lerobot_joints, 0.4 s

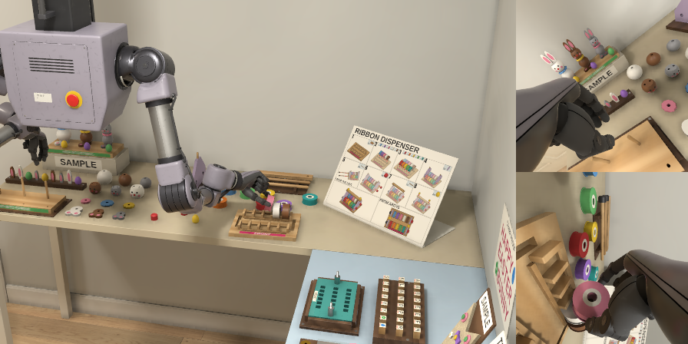R joints -21 15 91 -60 -41 27, 363 -479 883, 6 -82 -57, 100 4 5, 31, tips 15 14 124, 23 76 125, 5 45 63, -12 43 56, -28 40 51. L joints -33 25 138 9 -67 20, 313 323 975, 0 0 -100, -100 0 0, 20, tips 15 -30 125, 22 -65 126, 5 -64 125, -11 -40 67, -27 -37 59. Torso joints 577. Base. Camera -1583 -865 1849, 90 19 -40, 21 -98 0
{"right_j1.pos": -21.4, "right_j2.pos": 14.5, "right_j3.pos": 91.4, "right_j4.pos": -59.6, "right_j5.pos": -41.4, "right_j6.pos": 27.2, "right_grip.pos": 32, "right_thumb_x.pos": 14.7, "right_thumb_y.pos": 14.4, "right_thumb_z.pos": 124.2, "right_index_x.pos": 23.1, "right_index_y.pos": 75.7, "right_index_z.pos": 125.4, "right_middle_x.pos": 5.0, "right_middle_y.pos": 44.9, "right_middle_z.pos": 62.5, "right_ring_x.pos": -11.8, "right_ring_y.pos": 43.1, "right_ring_z.pos": 56.1, "right_little_x.pos": -27.7, "right_little_y.pos": 40.0, "right_little_z.pos": 51.0, "left_j1.pos": -33.0, "left_j2.pos": 24.9, "left_j3.pos": 138.2, "left_j4.pos": 9.0, "left_j5.pos": -66.7, "left_j6.pos": 20.0, "left_grip.pos": 21, "left_thumb_x.pos": 15.2, "left_thumb_y.pos": -29.5, "left_thumb_z.pos": 124.6, "left_index_x.pos": 22.0, "left_index_y.pos": -64.6, "left_index_z.pos": 125.6, "left_middle_x.pos": 5.0, "left_middle_y.pos": -64.4, "left_middle_z.pos": 125.2, "left_ring_x.pos": -11.3, "left_ring_y.pos": -39.9, "left_ring_z.pos": 66.5, "left_little_x.pos": -27.0, "left_little_y.pos": -37.4, "left_little_z.pos": 59.4, "t1.pos": 577.4, "forward.pos": 0.0, "left.pos": 0.0, "turn_left.pos": 0.0}

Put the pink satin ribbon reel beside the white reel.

{"right_j1.pos": -20.0, "right_j2.pos": 13.7, "right_j3.pos": 89.6, "right_j4.pos": -59.4, "right_j5.pos": -42.3, "right_j6.pos": 27.2, "right_grip.pos": 16, "right_thumb_x.pos": 20.6, "right_thumb_y.pos": 49.7, "right_thumb_z.pos": 114.2, "right_index_x.pos": 20.1, "right_index_y.pos": 41.9, "right_index_z.pos": 113.4, "right_middle_x.pos": 5.0, "right_middle_y.pos": 44.9, "right_middle_z.pos": 62.5, "right_ring_x.pos": -11.6, "right_ring_y.pos": 42.4, "right_ring_z.pos": 55.8, "right_little_x.pos": -27.5, "right_little_y.pos": 40.1, "right_little_z.pos": 50.9, "left_j1.pos": -33.0, "left_j2.pos": 24.9, "left_j3.pos": 138.2, "left_j4.pos": 9.0, "left_j5.pos": -66.7, "left_j6.pos": 20.0, "left_grip.pos": 21, "left_thumb_x.pos": 15.3, "left_thumb_y.pos": -29.4, "left_thumb_z.pos": 124.6, "left_index_x.pos": 22.1, "left_index_y.pos": -64.0, "left_index_z.pos": 125.8, "left_middle_x.pos": 5.0, "left_middle_y.pos": -64.0, "left_middle_z.pos": 125.4, "left_ring_x.pos": -11.3, "left_ring_y.pos": -40.7, "left_ring_z.pos": 66.1, "left_little_x.pos": -26.7, "left_little_y.pos": -37.5, "left_little_z.pos": 59.3, "t1.pos": 577.5, "forward.pos": -0.1, "left.pos": -0.1, "turn_left.pos": 0.0}
